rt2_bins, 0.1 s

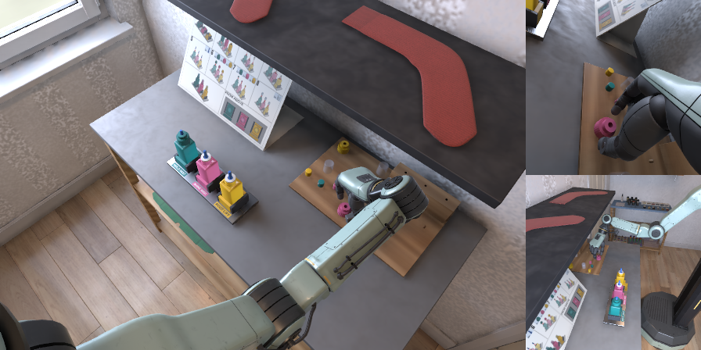R 668 176 43, 0 0 -100, 27 96 0, 28, tips 19 23 149, 20 89 150, 8 53 89, -13 48 79. Base. Camera 237 -91 888, 30 46 -83, 83 -56 -1

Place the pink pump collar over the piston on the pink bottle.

0 128 128 125 128 128 128 193 128 128 128 128 128 128 128 128 128 128 128 128 128 128 128
